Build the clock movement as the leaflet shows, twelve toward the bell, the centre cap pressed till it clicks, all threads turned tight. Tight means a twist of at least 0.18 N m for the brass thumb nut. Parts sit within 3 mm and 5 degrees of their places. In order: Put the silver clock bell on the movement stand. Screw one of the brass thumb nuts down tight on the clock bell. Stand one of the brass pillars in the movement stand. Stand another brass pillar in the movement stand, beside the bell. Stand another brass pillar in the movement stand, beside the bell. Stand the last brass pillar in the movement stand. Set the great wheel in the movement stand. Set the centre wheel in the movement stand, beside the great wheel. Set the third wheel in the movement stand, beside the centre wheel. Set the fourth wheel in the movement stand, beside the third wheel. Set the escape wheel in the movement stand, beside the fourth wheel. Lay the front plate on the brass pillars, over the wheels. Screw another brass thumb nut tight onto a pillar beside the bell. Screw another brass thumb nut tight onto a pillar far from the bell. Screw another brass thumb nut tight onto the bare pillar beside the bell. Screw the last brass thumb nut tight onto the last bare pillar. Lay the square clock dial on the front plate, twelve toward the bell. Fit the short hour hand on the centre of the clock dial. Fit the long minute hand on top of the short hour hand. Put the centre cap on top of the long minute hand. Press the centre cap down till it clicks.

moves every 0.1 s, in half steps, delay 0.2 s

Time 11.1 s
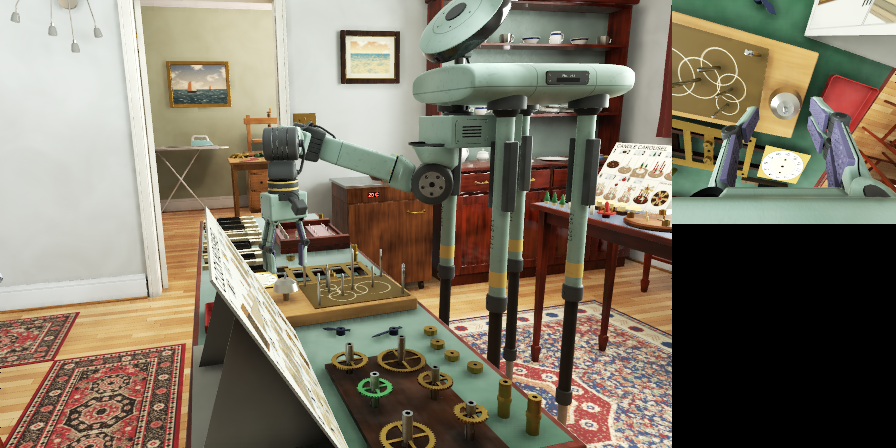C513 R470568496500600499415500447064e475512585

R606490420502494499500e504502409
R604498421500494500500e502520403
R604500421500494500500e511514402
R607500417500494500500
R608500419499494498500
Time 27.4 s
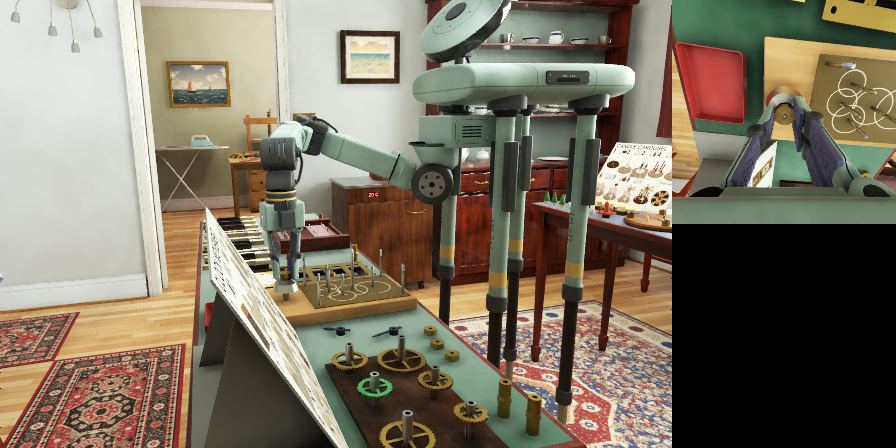C513 R467578498500600500592500539023e476511588

hold
hold
R500502500500490500500
R500500500500450500500
R501500502500404500500e489532502
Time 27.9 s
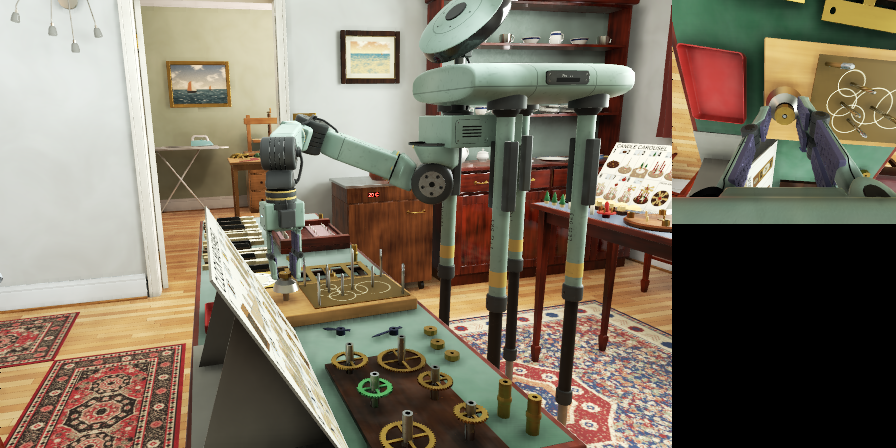C513 R467578498500600500592500539033e476511588

R500500500500382500500
R500502500500374500500
R500500500500376500500
R500500500501376502500
R500500500501376502500
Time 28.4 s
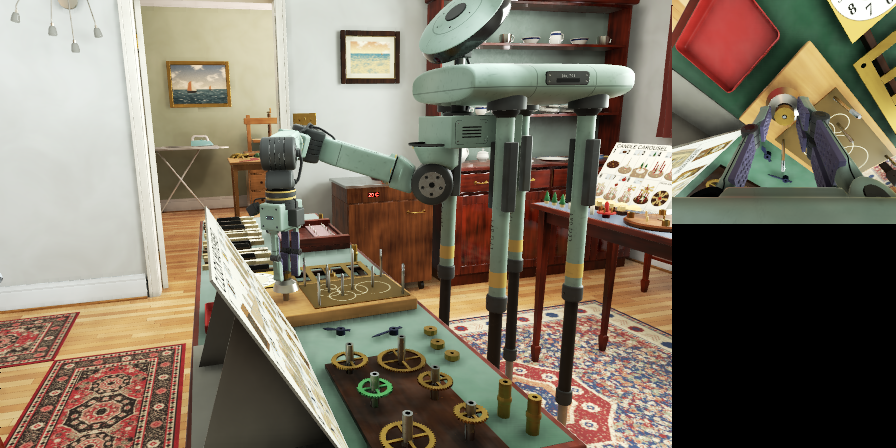C513 R467578498500600500527500596033e473519588

R500500500500376500500
R500500500500376500500
R500500500500374500500
R500500500500374500500e493530497
R500502500500376500500
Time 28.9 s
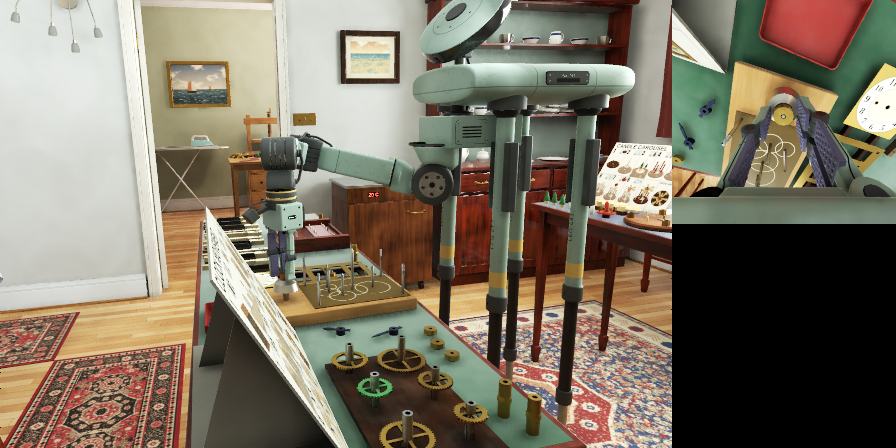C513 R467578498500600500425500566033e472525588

R500502500500374500500
R500500500500374500500
R500500500500376500500
R500500500500376500500
R500500500500374500500
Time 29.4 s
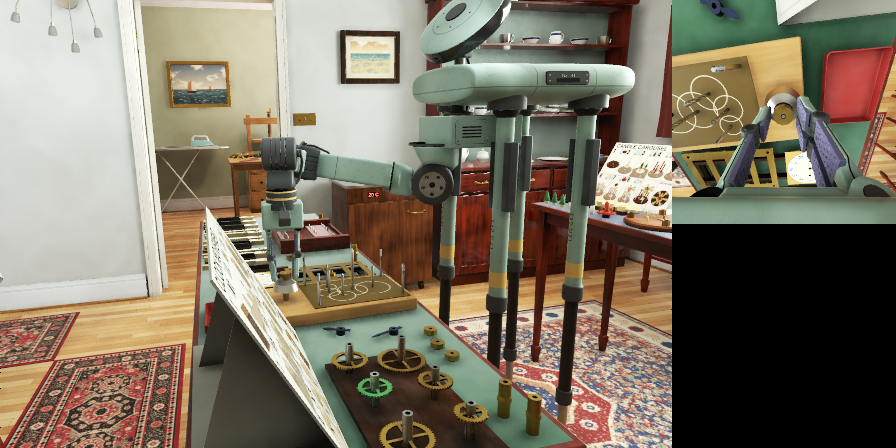C513 R467578498500600500408500461033e471531588

R500500500500374500500e501492502
R500500500500376500500
R500500500501374502500
R502500499500376500500
R500500500500386500477
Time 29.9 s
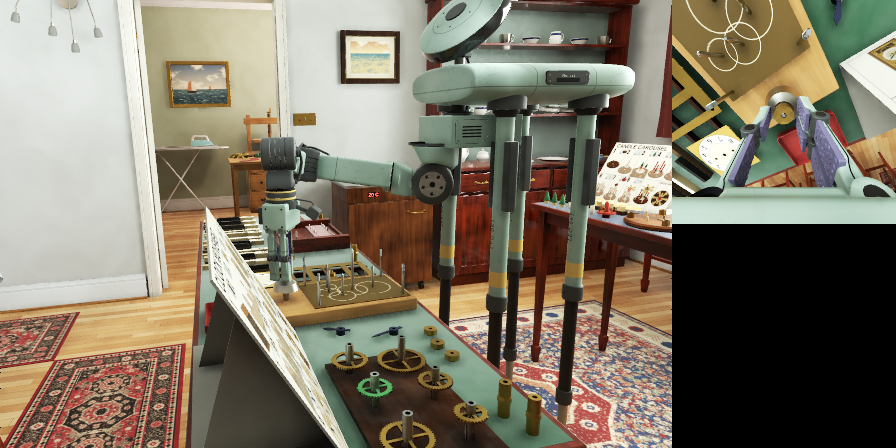C513 R467578498500600500496500400033e471532587

R500500500500424500500
hold
hold
R500500500500500500500
hold
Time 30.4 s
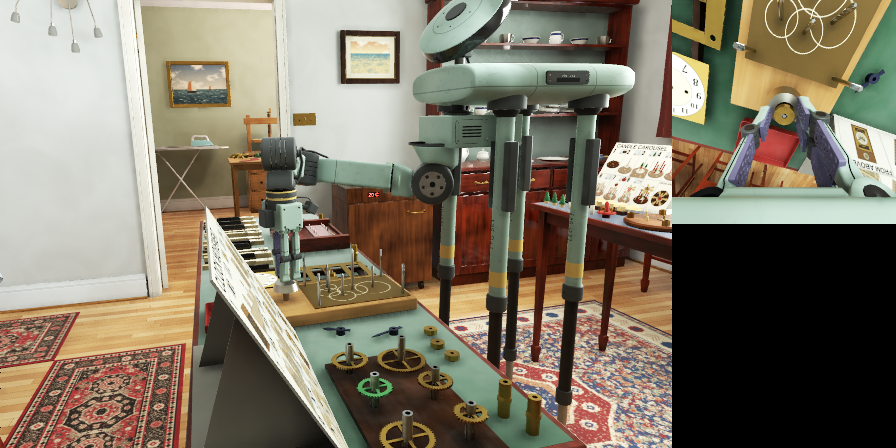C513 R467578498500600500558500419033e470534587

hold
hold
hold
hold
R500500500500508500500
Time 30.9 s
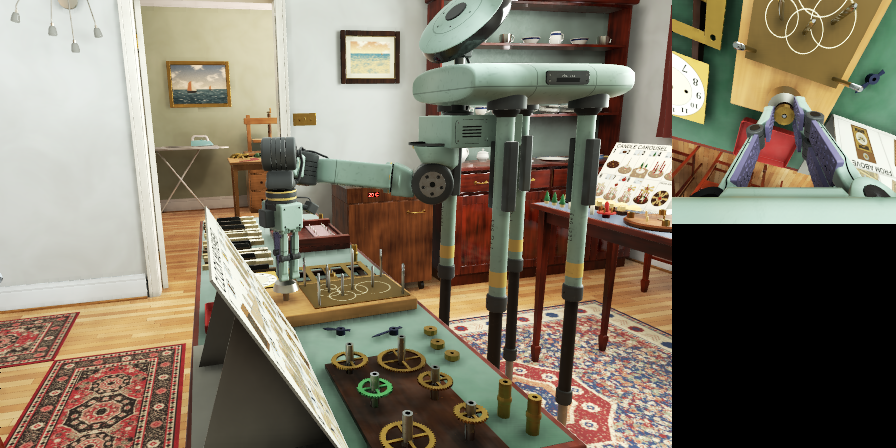C513 R467578498500600500558500419023e470534587

R500500500500550500500
R500500500500596500500
R500500500500620500500
R500500500500624500500
R500500500500624500500
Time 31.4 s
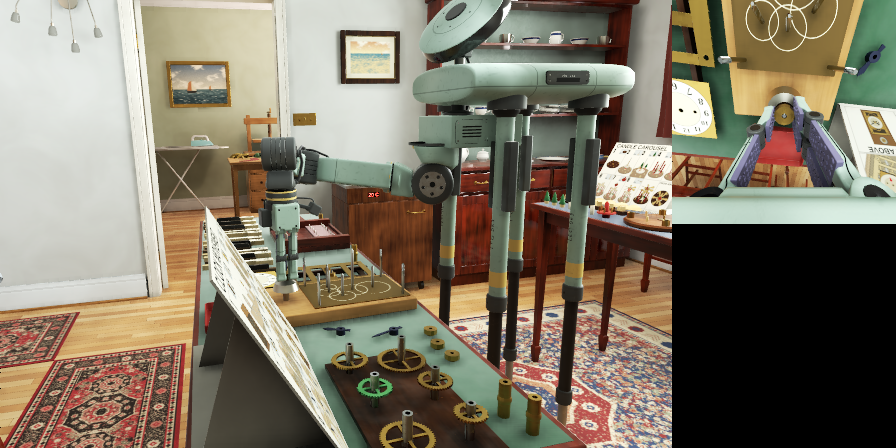C513 R467578498500600500517500401023e471531587

R499500498500624500500
R499500498500626500500
R499498498500628500500
R499498498500626500500
R497498499500624500500
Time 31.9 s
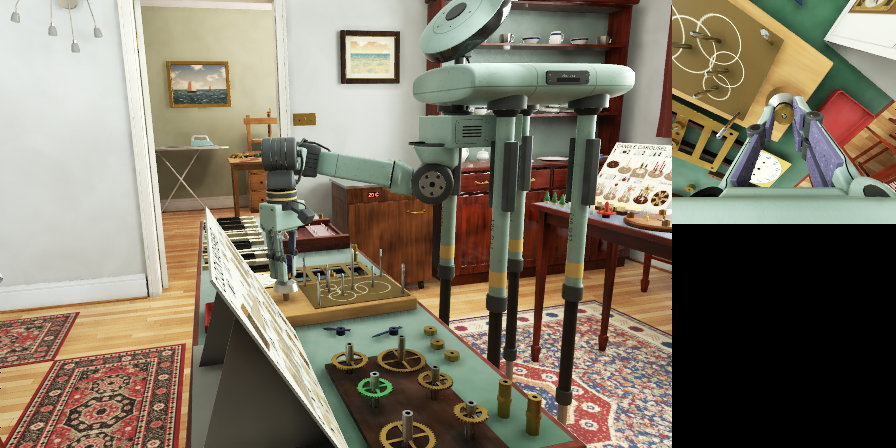C513 R467578498500600500419500442023e472526588

R497498499500626500500
R497498499500624500500
R497498499500626500500
R497498499500624500500e507476500
R497498499500626500500
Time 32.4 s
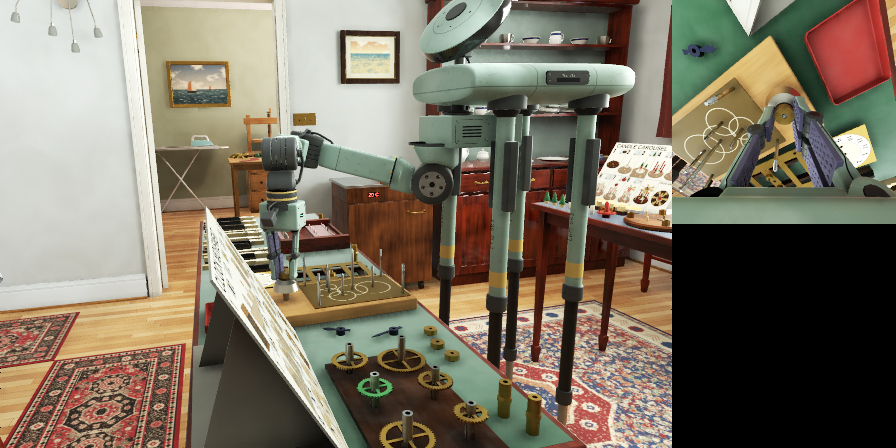C513 R467578498500600500412500547023e473518588

R497498499500624500500
R497498499500624500500e503492501
R498498501500626500500e500502500
R498498501500628500500e502496499
R498498501500626500500e499502498
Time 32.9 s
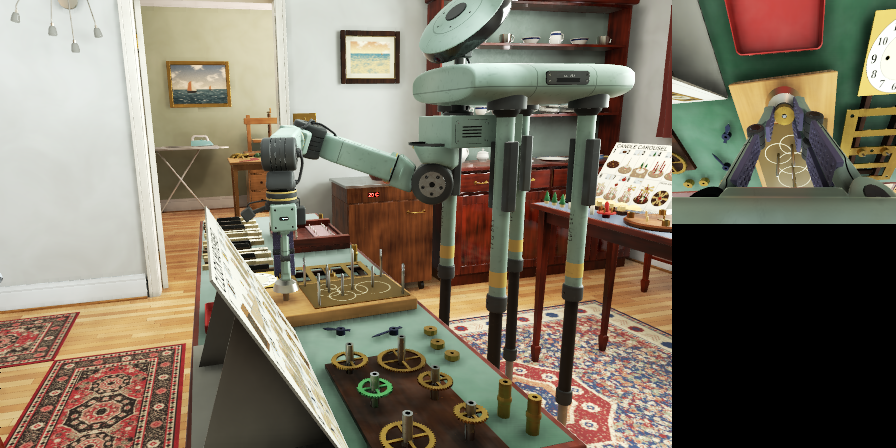C513 R467578498500600500504500600023e475515588

R498498501500626500500
R498498501500618500500e505484497
R498498501500574500500
R498498501500530500500
hold
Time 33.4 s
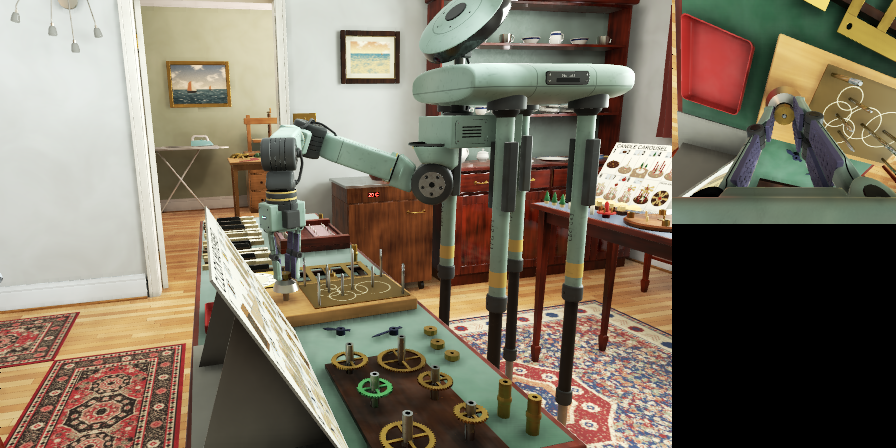C513 R467578498500600500590500544023e475513588

hold
R498498501500498500510
hold
hold
hold
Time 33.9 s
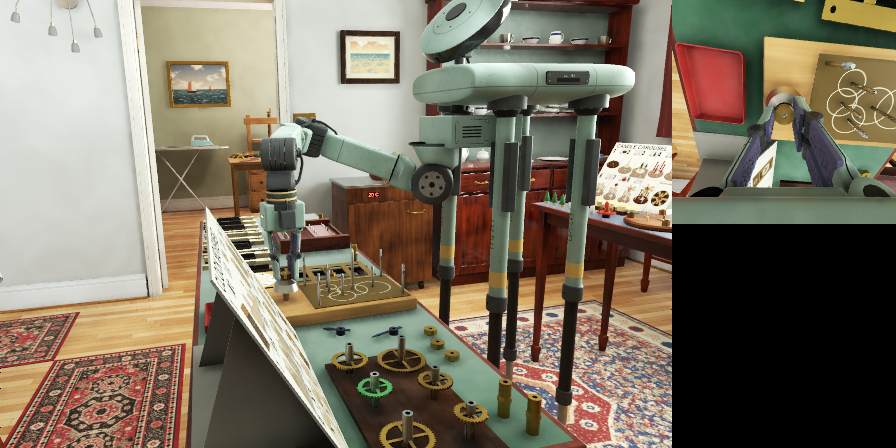C513 R467578498500600500592500539026e475512588

R502500499502492499500
R502500499500450500500
R500500500500404500500
R499500503500380500500
R500500500500378500500
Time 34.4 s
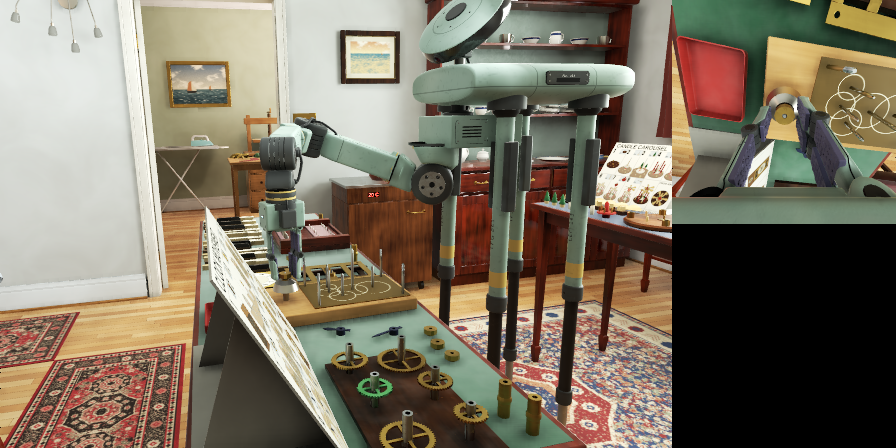C513 R467578498500600500580500560033e475515588

R502502499500378500500
R499500498500374500500
R500500500500376500500e492532498
R500500500500374500500
R500502500500374500500
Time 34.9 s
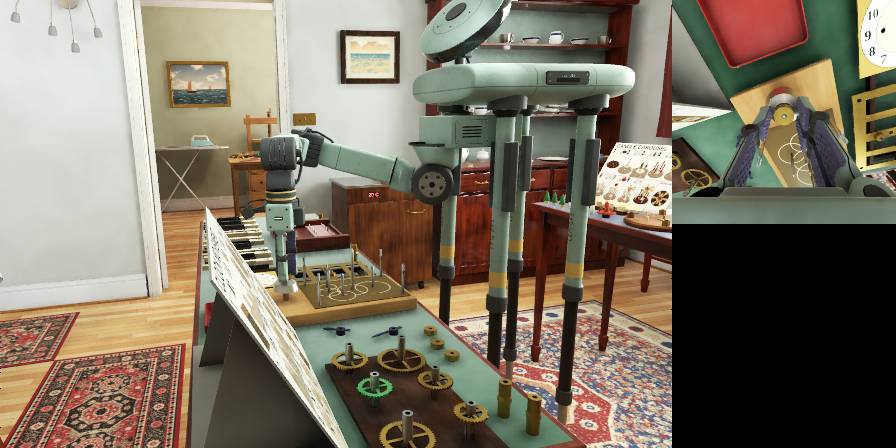C513 R467578498500600500483500599033e472522588

R500500500500376500500
R500500500500376500500
R500500500500376500500
R500500500498376501500
R500500500500374500500
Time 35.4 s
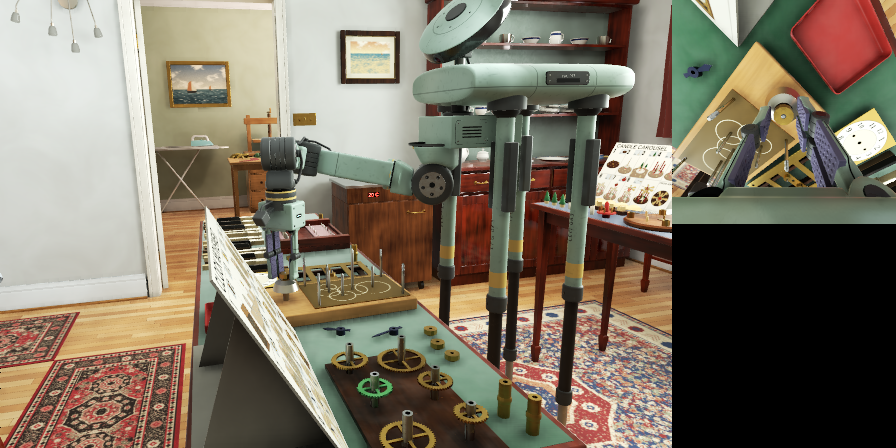C513 R467578498500600500404500527033e471528588

R501500502500376500500
R500500500500376500500
R500500500500376500500e500500500
R500500500500374500500e501492502
R500500500500376500500
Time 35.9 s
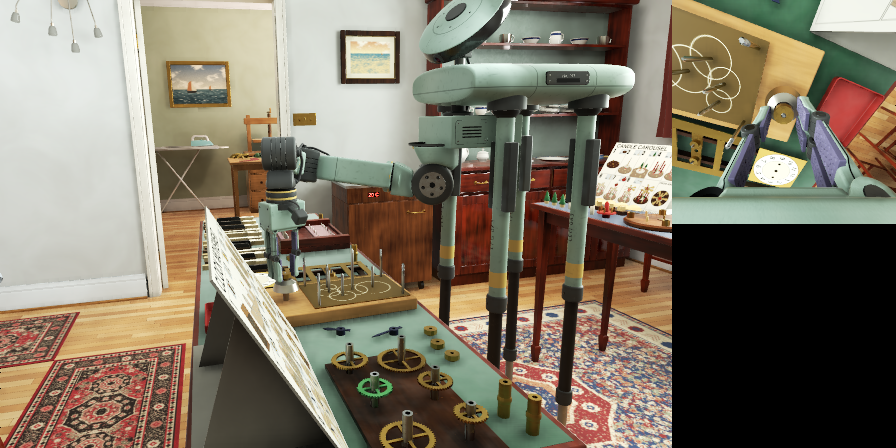C513 R467578498500600500434500425033e471531587

R500500500500376500500
R500502500500374500500
R500500500500382500477e500502500
R500500500500424500500
R500498500500472500500
